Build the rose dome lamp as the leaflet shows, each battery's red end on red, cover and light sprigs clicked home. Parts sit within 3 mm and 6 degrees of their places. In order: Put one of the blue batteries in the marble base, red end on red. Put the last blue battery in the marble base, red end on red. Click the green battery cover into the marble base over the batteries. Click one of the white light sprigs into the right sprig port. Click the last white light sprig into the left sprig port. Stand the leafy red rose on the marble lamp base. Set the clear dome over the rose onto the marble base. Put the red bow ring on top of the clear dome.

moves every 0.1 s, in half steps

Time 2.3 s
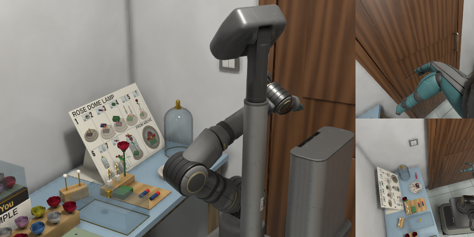C520 R573622606473548583596511525081t513490603i518589604m503590605e502634521

R500500502
R500496502
R500484502e500484500
R500468504e500468500
R500450504e500450500
R500436504e502440502
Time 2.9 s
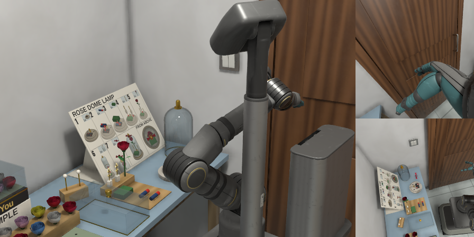C520 R573618606473548583596511525081t513490603i518589604m503590605e502630521

R500432502e502438502
R500434502e502440502
R500440502e502442500
R500444504e500444500
R500444504e500444500
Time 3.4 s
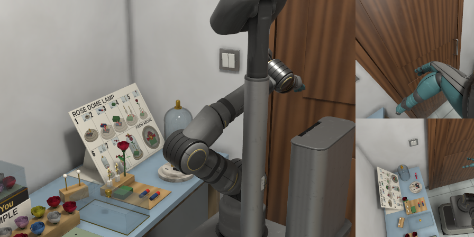C520 R573605606473548583596511525081t513490603i518589604m503590605e502618521

R500446504e500446500
R500446502e500446500
R498448502e500446498
R498450502e498446498
R498460504e496452498
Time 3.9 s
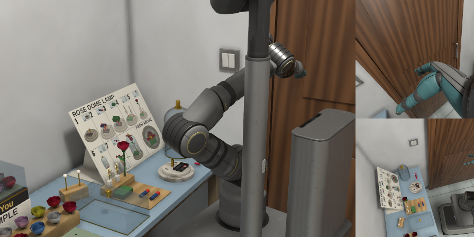C520 R573595605473548583596511525081t513490603i518589604m503590605e502608521

hold
R500488504
hold
hold
hold
hold
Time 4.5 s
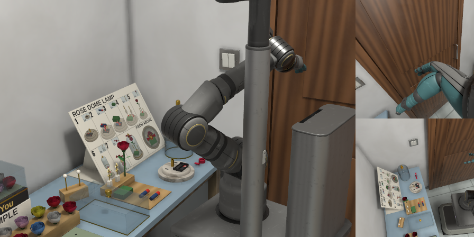C520 R573592606473548583596511525081t513490603i518589604m503590605e502604521

B501496500
B504486500
B509471500
B513457500
B516447500
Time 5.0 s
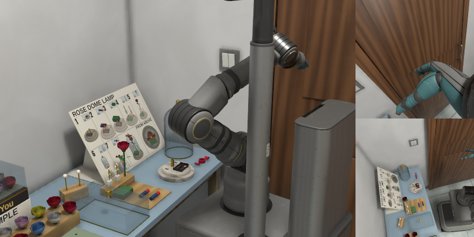C520 R578592618473548583596511525081t513490603i518589604m503590605e506603531

B518443500
B518443500
B516449500
B512458499
B508472499
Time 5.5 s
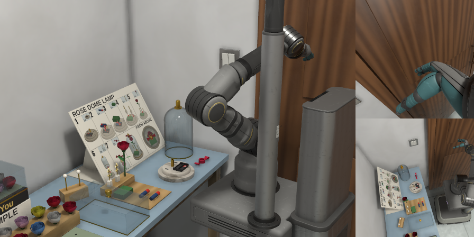C520 R588592644473548583596511525081t513490603i518589604m503590605e515604557

hold
hold
hold
hold
hold
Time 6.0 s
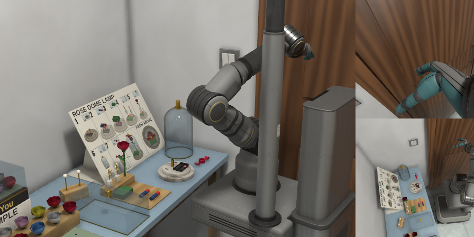C520 R588592644473548583596511525081t513490603i518589604m503590605e517604560

hold
R500500502
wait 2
Rm500499500
Ri498500500m500487500
Ri497500500m500460488
Ri496500500m501453471
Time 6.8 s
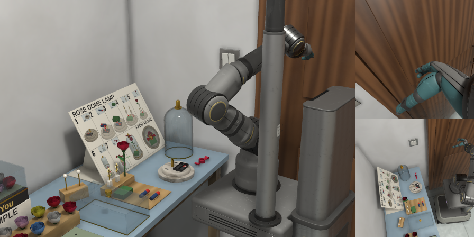C520 R588592644473548583596511525079t513490603i516589604m503573604e517604560

Ri497500500m502464460
Rm502484468
Ri499500500
hold
hold
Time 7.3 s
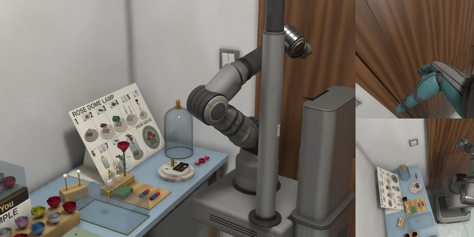C520 R588592644473548583596511525061t513490603i513589604m505537563e517604560

R490496503498494500500t500505501i500495501
R479492504494486497500t500511501i500489501
R464486502493474495500t500509502i500491502
R449484502489464495500t501525501i501476501m500500498
R439484503487456494500t500503500i500498500m500499500
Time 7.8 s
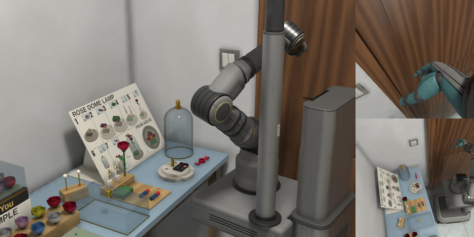C520 R582590644463552577592510537034t513507606i514570607m505537562e519603558

R431484502485452492500t500512500i500488500m500500499
R429488504485450492500t499492499i499509499m500500501
R425494504485450490500
R425498504485450490500
R423502503487450490500t500496499
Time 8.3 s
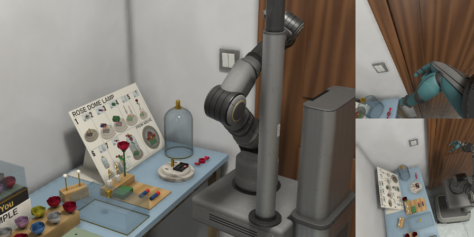C520 R568589643445562556576510564042t512502605i513577606m505537562e527602553

R423504503487450488500e538490486
R423506503487450488500e537488490
R423508503487450488500e530486497
R423512503487450488500e526486501
R423514503489450487500e520486504
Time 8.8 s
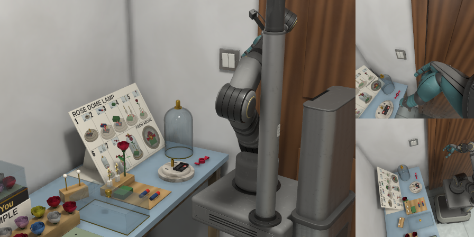C520 R553591643435570530552511585044t512501604i513577606m505537562e534599551

R423514503489450487500e517484508
R425516505491450487500e513482512
R425518505491450487500e513482512
R423520505492450485500e511482513
R423522503494450485500e506484515
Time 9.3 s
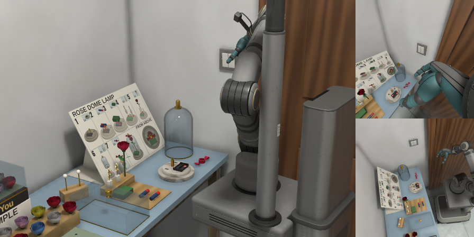C520 R538594642437578504522513597044t512501604i513577606m505537562e537596553

R423524503494450483500e502484518
R425526504496450483500e500484518
R425528504496450483500e498484520
R425530504498450484500e502484518
R427532502498450484500e502484518
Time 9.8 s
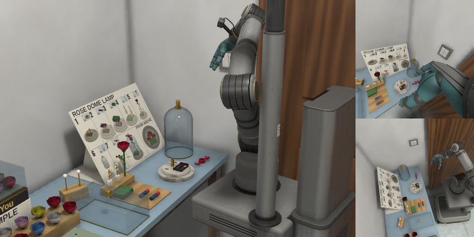C520 R524600642449584482490515598044t512501604i513577606m505537562e537593556

R427532502500450484500e498486518
R429534502502450484500e500486518
R429536502502450484500e498486520
R429538502504450486500e502486518
R432540500504452486500
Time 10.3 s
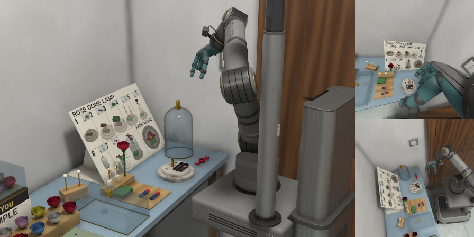C520 R511607641467589469460517590044t512501604i513577606m505537562e537590560

R432544500506450487500
R434544498508450487500
R436546499510450487500
R436548499512452487500
R438550499513452489500
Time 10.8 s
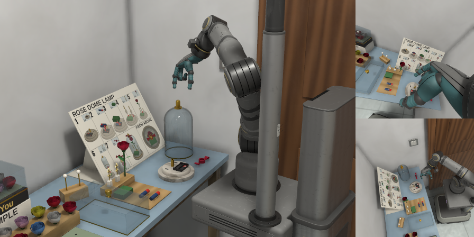C520 R498616640487593466434517573044t512501604i513577606m505537562e540587564

R440552499513450489500
R442554497513450491500
R444556498513450491500
R446558496515450494500
R448558496517452496500
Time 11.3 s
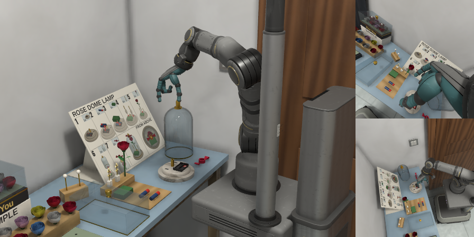C520 R488627640503596474414516549044t512501604i513577606m505537562e543583571

R452560497516452498500
R454562497516452498500
R456564497518450500500
R458564497518450500500
R460566497518450502500
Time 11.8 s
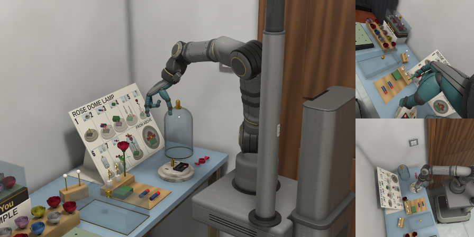C520 R479639639511599488403513520044t512501604i513577606m505537562e546579579

R464568498518452504500
R466570496517450506500
R470566497517454506500
R478548497511466505500
R486528498
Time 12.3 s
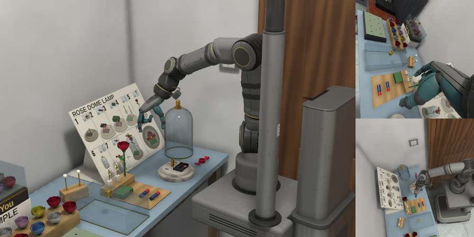C520 R473651639510600501401510491044t512501604i513577606m505537562e548577592

R494510501502492502500
hold
R500500502
hold
R500504502500498500500
R494522501506486503500
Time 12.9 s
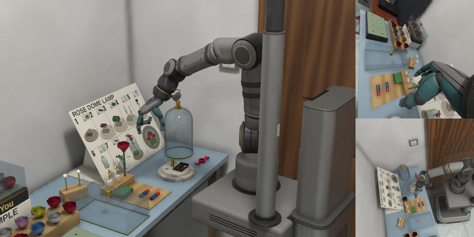C520 R473652639509600502401509489044t512501604i513577606m505537562e549577594

R486544498509470505500
R480562498513458508500
R478572497513454510500e513510600
R480576498515452512500e512518608
R482576498515452514500
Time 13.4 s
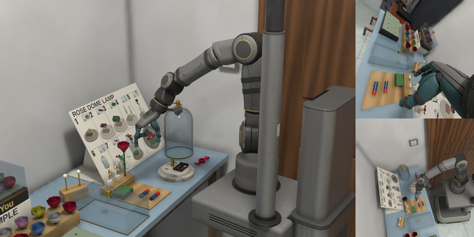C520 R469665639502599512407506463044t512501604i513577606m505537562e550578609

R486576498513450514500
R488576499513450514500
R490578499513450514500
R490580499512452516500
R494580499510452515500
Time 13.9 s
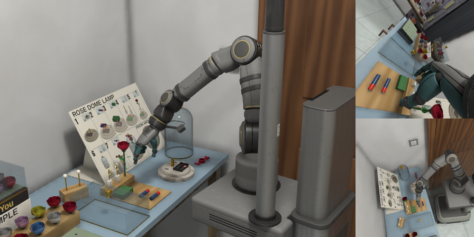C520 R466680638487597519424502435044t512501604i513577606m505537562e551585629

R496580500508452515500
R498578502508452515500
R498576500508454515500
R500568500507464513500
R500556500505474509500
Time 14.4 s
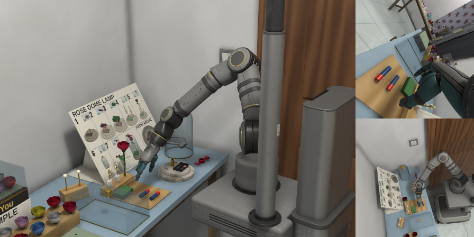C520 R465695638472594518446500416044t512501604i513577606m505537562e550599645

R500536500
R500518500502492502500
hold
hold
hold
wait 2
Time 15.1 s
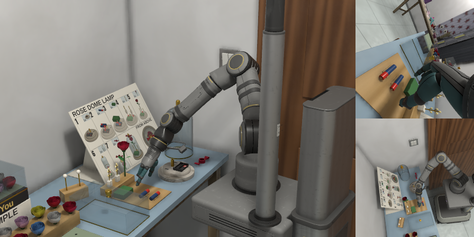C520 R465698638470594517451500413044t512501604i513577606m505537562e550603648

R498514498t500502500
R499528494t500507500i500496500m500500499
R497546490t500502500i500499500m499500500
R497556488500502500500t500504500i500498500m500500499
R497556490t500498500i500501500m500500501
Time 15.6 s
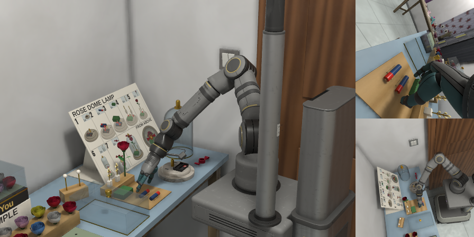C520 R465705637470594517450500413038t512505604i513575606m505537562e548606651

R499548494
R500532498
R500516500
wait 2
Rm500500499
Rt500505500i500497500
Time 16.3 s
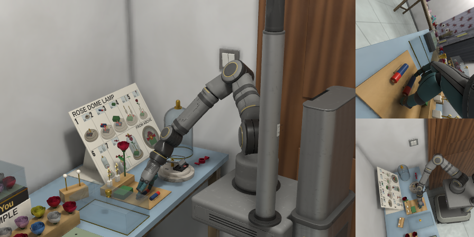C520 R465710636470594517450500413041t512503604i513576606m505537563e546611653

hold
Ri500497500
Rt500504500i500497500
Rt500504500i500497500
Ri500497500
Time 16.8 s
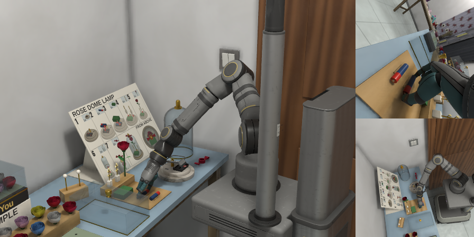C520 R465710636470594517450500413032t512510604i513571606m505537562e546611653

Rt500504500i500496500
Rt500501500i500499500
Rt501506500i501494500m500500499
Rt501512499i501489499m500500497
Rt501514499i501487499
Rt501515498i501486498m500500497
Rm500500497
hold
Rm500500497
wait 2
R500492500498506498500m500500498
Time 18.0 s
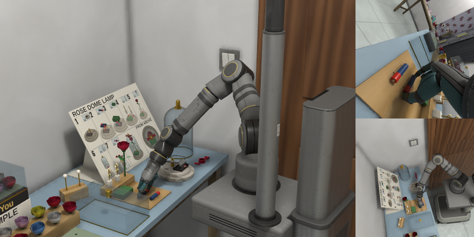C520 R465710636470594517450500413029t512512605i513569605m505537555e546611653

R500482502498514496500
R500472502499526494500
R502468504499538490500m500501498
R503466506498548486500
R505464511498554484500
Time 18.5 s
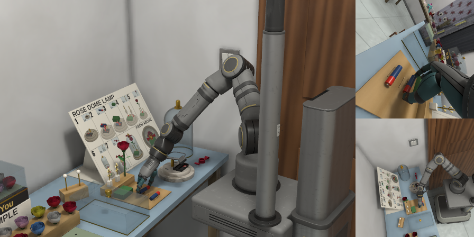C520 R465706637478595521436502423029t512512605i513569605m505538553e545604649

R506466515498558482500
R508468517498560482500
R510470519498560482500
R512472521496560481500
R513472526494560483500
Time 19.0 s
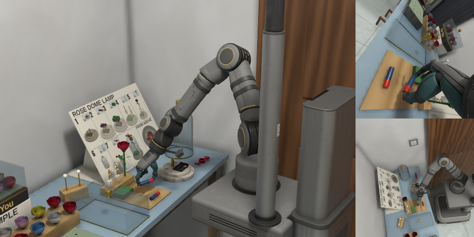C520 R468700640500597524412511454029t512512605i513569605m505538552e540592635

R515474528494562485500
R517476530491562489500
R519478530489562491500
R518480532489562495500
R520482535488562499500
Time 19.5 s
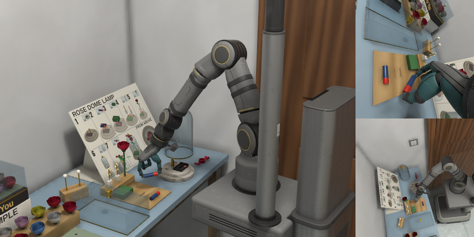C520 R471695645516598514402517492029t512512605i513569605m505538552e536585622

R522486535488562503500
R524488535489562505500
R524488535489562509500
R524490533491562509500
R526490533490560513500
